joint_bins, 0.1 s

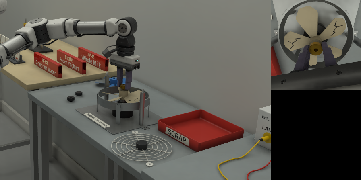R joints -11 103 82 89 77 98 107, 684 -315 124, 0 0 -100, 12 99 0, 29. Torso joints 543. Camera -665 -1216 667, 80 50 -33, 55 -84 5

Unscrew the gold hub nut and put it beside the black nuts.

128 131 131 128 126 126 88 42 128
